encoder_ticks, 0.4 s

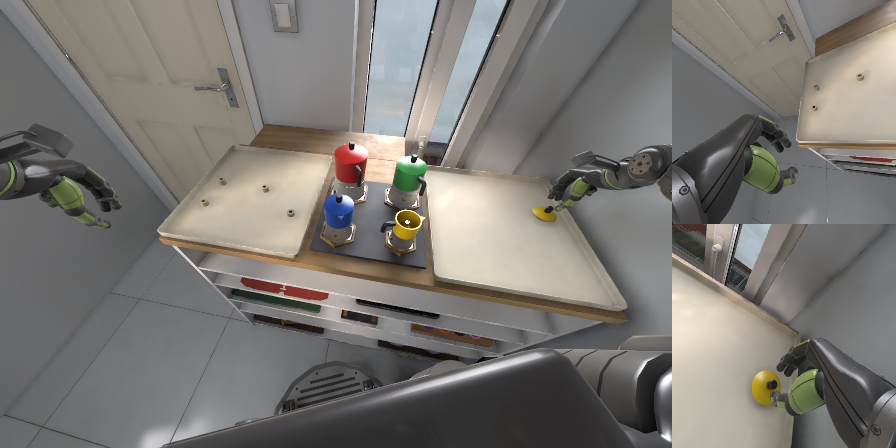R joints 102 93 -108 70 83 -48 14, 405 -708 64, 0 0 -100, 85 -53 0, 30, tips 15 24 125, 24 69 125, 6 69 125, -10 40 66, -21 39 60. L joints 103 77 -83 121 73 -82 54, 445 333 205, 1 -1 -100, -99 -17 -1, 31, tips 16 -24 124, 23 -69 125, 6 -70 125, -10 -40 66, -21 -39 59. Torso joints 408. Base. Camera 96 -17 502, 62 -13 -77, -20 -98 0
3208,3101,817,2850,2998,1504,2204,30,15,24,125,24,69,125,6,69,125,-10,40,66,-21,39,60,3216,2923,1107,3427,2878,1110,2663,31,16,-24,124,23,-69,125,6,-70,125,-10,-40,66,-21,-39,59,408,0,0,2048

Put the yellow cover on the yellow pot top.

3201,3099,813,2850,3000,1514,2208,28,15,28,124,24,66,125,6,67,125,-10,40,66,-21,39,59,3216,2923,1107,3427,2878,1110,2663,30,15,-24,124,23,-69,125,6,-70,125,-10,-40,65,-21,-39,59,408,0,0,2048
